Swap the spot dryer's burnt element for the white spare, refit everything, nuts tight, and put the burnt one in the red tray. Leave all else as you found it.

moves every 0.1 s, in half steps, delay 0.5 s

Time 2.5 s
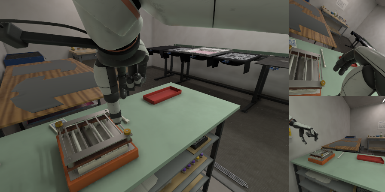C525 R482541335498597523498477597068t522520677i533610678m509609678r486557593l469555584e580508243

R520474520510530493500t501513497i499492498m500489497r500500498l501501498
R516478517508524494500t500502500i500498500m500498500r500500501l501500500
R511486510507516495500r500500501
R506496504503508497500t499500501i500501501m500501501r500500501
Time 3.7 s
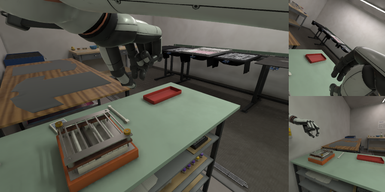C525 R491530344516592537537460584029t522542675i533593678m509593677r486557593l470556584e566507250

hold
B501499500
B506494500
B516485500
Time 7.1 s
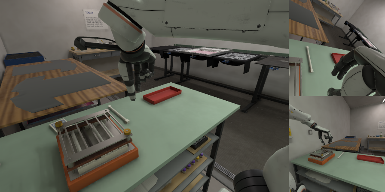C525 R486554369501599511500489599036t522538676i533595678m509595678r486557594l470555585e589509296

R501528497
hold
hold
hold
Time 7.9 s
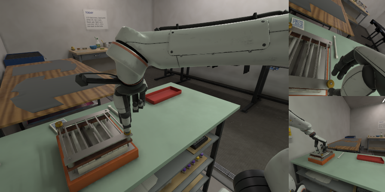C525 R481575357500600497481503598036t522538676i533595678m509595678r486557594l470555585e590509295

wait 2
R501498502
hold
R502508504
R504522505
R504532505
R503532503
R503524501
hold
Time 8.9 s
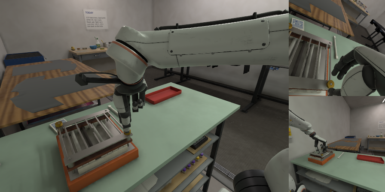C525 R481575357500600497481503598036t522538676i533595678m509595678r486557594l470555585e590509295

hold
hold
hold
R506500473
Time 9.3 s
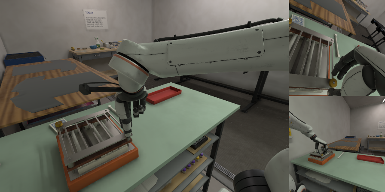C525 R481582358500600497481503598036t522538676i533595678m509595678r486557594l470555585e590509295

R504500455
R466498482
R436502523
R472502556i500497499m501491497
R538500568i500499500m501497499
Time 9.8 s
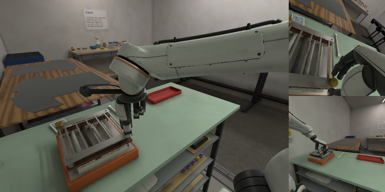C525 R481582358500600497481503598036t522538676i533595678m509595678r486557594l470555585e591509295

R587498530501500502500
R591498478t495503500m500501501
R537500445t489509499
R461500436t498503500
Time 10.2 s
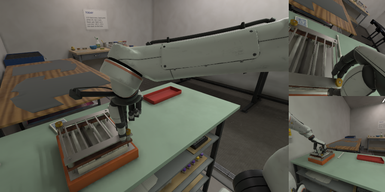C525 R474582357501600497481503598037t522538676i533595678m509596678r486557594l470555585e583508298

R417502475
R412504518t501499500
R468504553i500495499m501494498
R539500566i500499500
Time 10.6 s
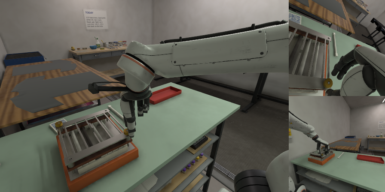C525 R488582359499600497481503598037t522537677i533595678m509595678r486557594l470555585e597511292

R587496530i500503501
R590496481i500502500
R535496446t492509498
R463496435t499503499
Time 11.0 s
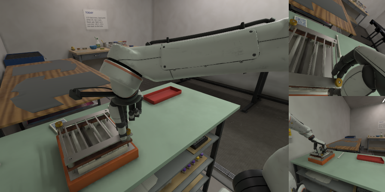C525 R475582356501600498482502598037t521538677i533595678m509597679r486557594l470555585e585508298

R416500473t500501500
R415502519i500490498
R468504553
R540502568i500499500m500498500
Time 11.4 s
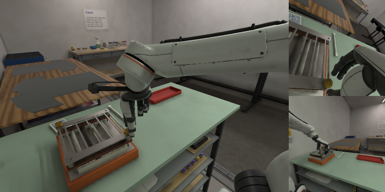C525 R488582359499600497481503598037t521536677i534595678m509595677r486557594l470555585e596511292

R585498531i500500501
R589498479
R537502445t491509498
R463500435t498502499
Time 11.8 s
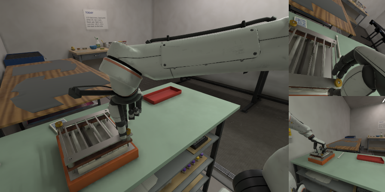C525 R475581356501600498482502598037t521538677i534595678m509597678r486557594l470555585e585508298

R416502473t501500500m500501500
R413506520i499490498
R467508554m501496499
R539502566i500500499
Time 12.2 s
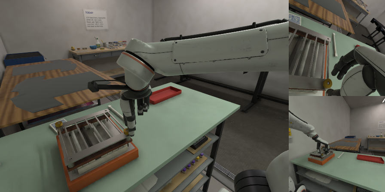C525 R488581359500600497481503598037t521537677i534595678m509595678r486557594l470555585e596511292

R586496528i500501500m500499500
R589498479t494503499
R535502446t490509498
R463500435t498503499
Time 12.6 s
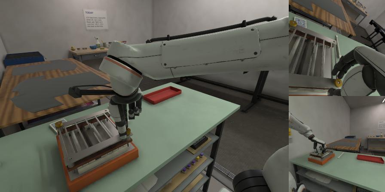C525 R474581357501600498481502598037t522538677i534595678m509596678r486557594l470555585e583508298

R419500474t500501500
R413504520t501499500i500489498
R465506554i500494499
R539502566i500499500
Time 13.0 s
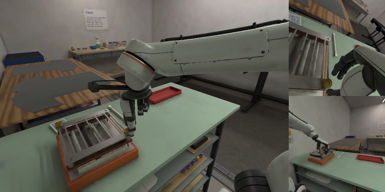C525 R487581361500600497481503598038t523536677i533595678m509595678r486557594l470555585e594511292

R586496528
R589498479t495503500
R537502445t491509499i500501500
R463500435t498503500
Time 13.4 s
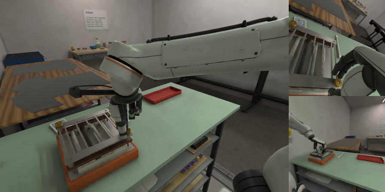C525 R474581357501600498481502598036t521538676i534595678m509596678r486557594l470555585e583508298

R417502475t500501500
R412504518t501499500i500490499
R467506554i500494499
R539502566i500499500
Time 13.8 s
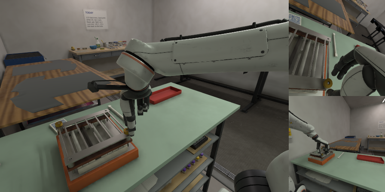C525 R488581359500600497481503598037t521537677i533594678m509595678r486557594l470555585e597511292

R584496529
R590498481
R537500445t491509499
R463500435t498503500
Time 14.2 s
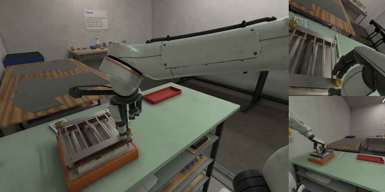C525 R475581356501600498482502598037t521538676i534596678m509597678r486557594l470555585e585508298

R418502477t500501500
R413504520i500490498
R467504554i500495499
R539500566i500499500
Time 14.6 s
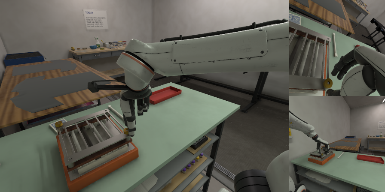C525 R488581359500600497481503598037t521537677i534595678m509595678r486557594l470555585e597511293

R586496528
R589498479i500501500
R533500446t492509498
R461500436t499502500
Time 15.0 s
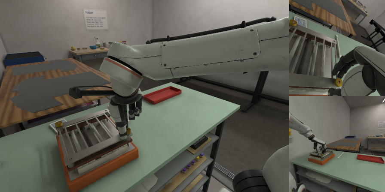C525 R474581357501600498481503598036t521538677i534595678m509596678r486557594l470555585e583508298

R419502474
R412504518t501499500i500490499
R467502554
R539500566i500499500
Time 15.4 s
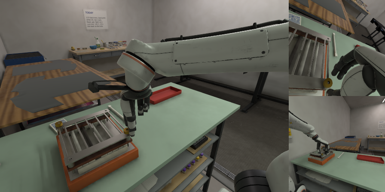C525 R488581359500600497481503598037t521537677i534595678m509595678r486557594l470555585e596511292

R586498528
R590498481
R536498447t491509499
R463500435t498503500
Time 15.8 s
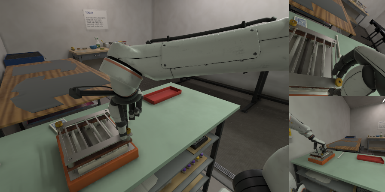C525 R474581357501600498481503598036t521538677i534595678m509596678r486557594l470555585e583508298

R419502474t500501500
R412504518
R467504554i499495499
R539502566i500499500
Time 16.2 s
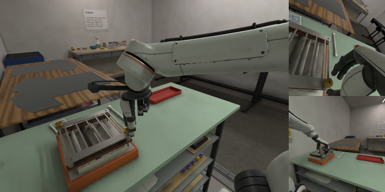C525 R487581361500600497481503598038t522536677i534595678m509595678r486557594l470555585e594511292

R586496528
R589496479i500501500
R533500446t495509499
R461500436t499502500
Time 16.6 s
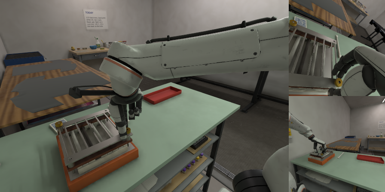C525 R474581357501600498481502598036t521538676i534595678m509596678r486557594l470555585e583508298

R416502473
R415504519t501499500i499490499
R469504555i499495499
R533502566i500499500
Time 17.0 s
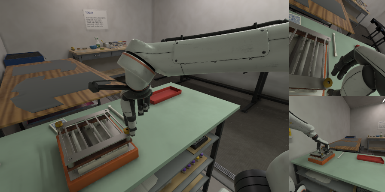C525 R489581359500600497481503598036t521537677i534595678m509595678r486557594l470555585e597511292

R548498521
R532500473
R515502469t493506499
hold
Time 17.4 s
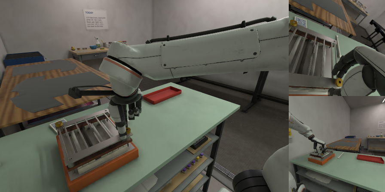C525 R474581357501600498481502598036t521538677i534595678m509596678r486557594l470555585e583508298

Rt500501500
hold
Rt501503500i500498500m500497500
Rt500505500i500495500m500495500
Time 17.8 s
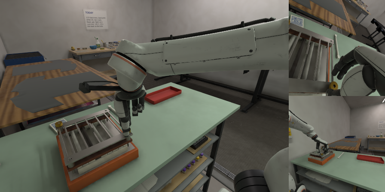C525 R481581359500600497481503598037t522537677i534595678m509595678r486557594l470555585e590509295

Rt500505500m500495500
Rt500504500i500495500m500495500
Rt500504500i500495500m500495500
Rt500504500i500495500m500495500
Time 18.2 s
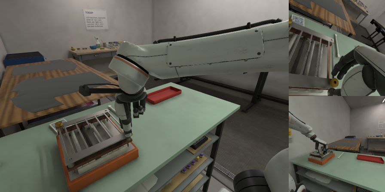C525 R481581358500600497481503598035t521538677i534595678m509595678r486557594l470555585e590509295

Rt500499500i500495500m500495500
Rt500499500i500495500m500495500
Rt500504499i500499499m500499499r500500499l501500499
Rt501511498i499499499m500498499r500500497l501501497
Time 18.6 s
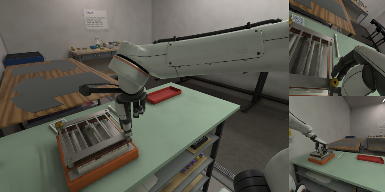C525 R481581358500600497481503598025t521543677i534590678m509590678r486557594l470555585e590509295

Rt501516496i499497498m500497497r500500496l501500496
Rt501514496i499495498m500495497r500500496l501500496
R503498501i499494498m500494497r500500496l501501496
R503492501r500500496l501501496
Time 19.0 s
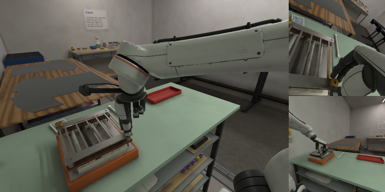C525 R481581358500600497481503598020t521543677i534584678m509584678r486557594l470555585e590509295

R501486502r500501496
Rt500512497r500501496l500501497
Rr500501496l500501497
hold
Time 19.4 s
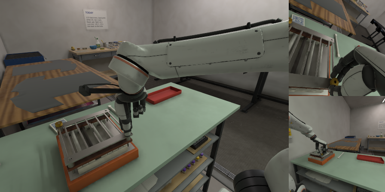C525 R481582358500600497481503598017t522547676i534585678m509585677r486557590l470556581e590509295

Rr499501496l500501497
R503496501
R503480501500498500500
R505464502500496500500r500502499l500501499
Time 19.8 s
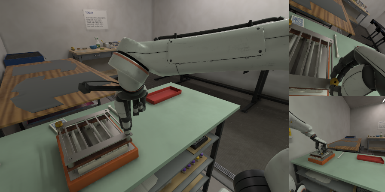C525 R481580358500600497481503598017t522547676i534585678m509585677r486558585l470557576e590509295

R513462510500484500500
R521474519500472500500
R526492524500466500500r499502499
R527508523500464500500
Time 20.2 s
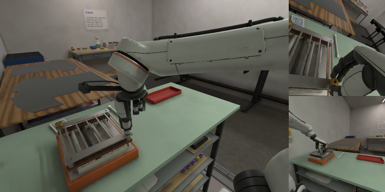C525 R481580358501600497481503598017t522547677i534585678m509585677r486558581l469559573e590509295

R524518525501464502500
R521522528501462502500
R519522529501464502500
R522522530501464502500
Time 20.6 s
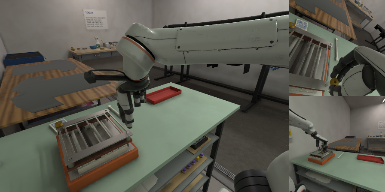C525 R483573360501600497470503595017t522547677i534585678m509585677r486560580l469560573e593510292

R526524526501464502500
R531526521501464502500
R534530518501464502500
R536532517501464502500
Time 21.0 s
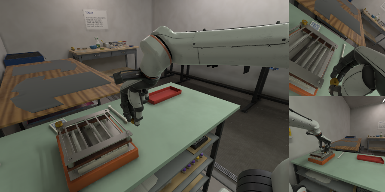C525 R489577367502600497441504581017t522547676i534585678m509585677r485561579l469560572e594512283

R534540518501464502500
R528546520500466500500
R521560519500472500500
R514568513500480500500
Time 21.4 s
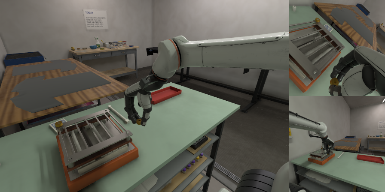C525 R493581371503600498423503564017t522547676i534585678m509585677r485561579l469560572e591512280

R509572507500490500500
R503568503
R502554499
R502536499
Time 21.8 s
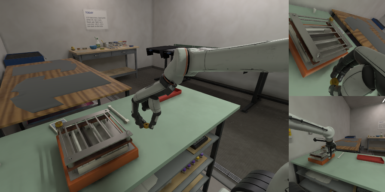C525 R500591376502600499408502539017t522547676i534585678m509585677r485561579l469560572e582510281

R500516500
R500504500500500500500
hold
R502500499
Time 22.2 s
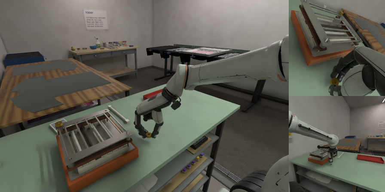C525 R502607377502600499405502533017t522547676i534585678m509585677r485561579l469560572e578509286

Rt500509497i499496499m499495498
Rt500503500i500499500m500498500
R500498500t500499500i500501500m500501500
Rt500499500
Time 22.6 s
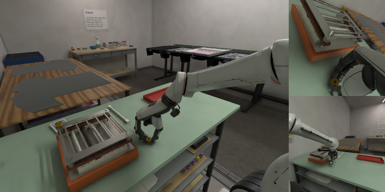C525 R502610377502600499405502533017t522547677i534585677m509585677r485561579l469560572e578508286

Rt500499500i500502500m500502500
Rt500498500i500503500m500503500
Rt500494500i500506500m500506500r500499502l500499502
R500498500t500493500i500508500m500508500r500500505l500500504
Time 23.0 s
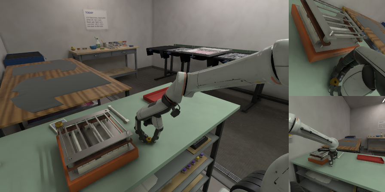C525 R502610377502600499405502533018t521546677i534585678m509585678r485561579l469560572e578508286

R500486500m500506500r500498505l500498505
R502468499r500497509l501497508
R502454499l501498505
R501450502r500501505l501500504
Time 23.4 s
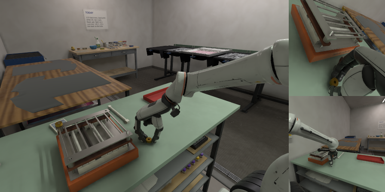C525 R502610377502600499405502533025t521543677i534589678m509589678r485561580l469560573e578508286

R496446502r500500503l501500502
R494442501500498500500r500500503
R485438500500496500500l501499502
R476436500497494499500r500499502
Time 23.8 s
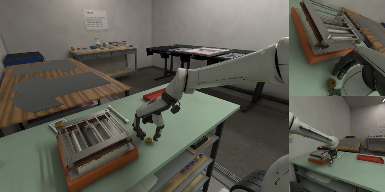C525 R502604377502600499405502533036t521538677i534595678m509595678r486557589l469556581e579509284

R461438500497492499500
R445442500500490500500l500499501
R428450499500486500500
R411460497498482501500
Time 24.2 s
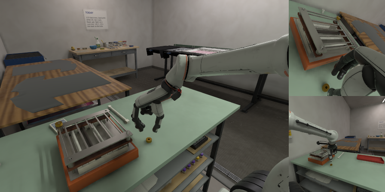C525 R500591377501600500405502531036t521538677i534595678m509595678r486558593l470556583e581509282

R401474497498480501500
R394480496501480502500
R393482494502480504500
R391482495500480504500
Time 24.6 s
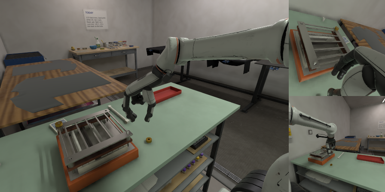C525 R488579377503600499403503524036t521538677i534595678m509595678r486557594l469555585e579508290

R394482496500480504500
R394482496500478504500
R392482497500478504500
R392484497499480503500
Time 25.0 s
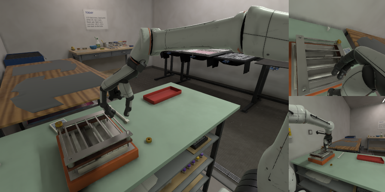C525 R465574375504600500400504509036t521538677i534595678m509595678r486557594l469555585e568507304

R394482496499480503500
R394482496500480504500
R398496496500480504500
R413516496500484504500
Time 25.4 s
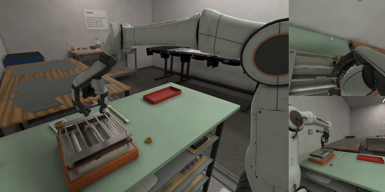C525 R445570374504600500400504494036t521537677i534595678m509595678r486557594l469555585e557508313

R443532499500490504500
R474540500
R496528502502498504500
hold
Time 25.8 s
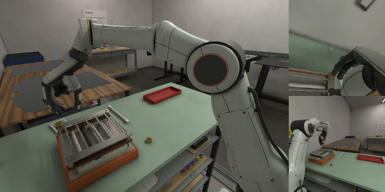C525 R418567372504600500403504477036t521537677i534595678m509595678r486557594l469555585e531520328

R504498500
hold
hold
R503498501
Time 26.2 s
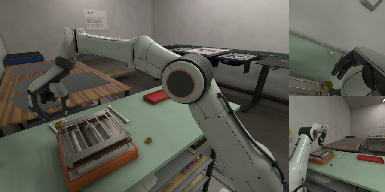C525 R410575372504600501404504472036t521537677i534595678m509595678r486557594l469555585e525525331

hold
R504496500
hold
hold
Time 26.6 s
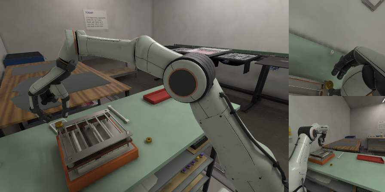C525 R410575372503600501404503472036t521537677i534595678m509595678r486557594l469555585e525524331

hold
R502514499
R502530499
R504536498
R504526500498500501500
R504514500
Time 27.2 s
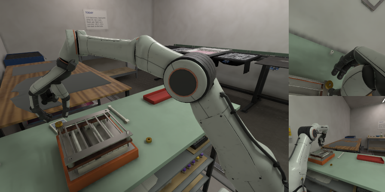C525 R410575372503600501404503472036t521537677i534595678m509595678r486557594l469555585e525524331

hold
hold
hold
hold
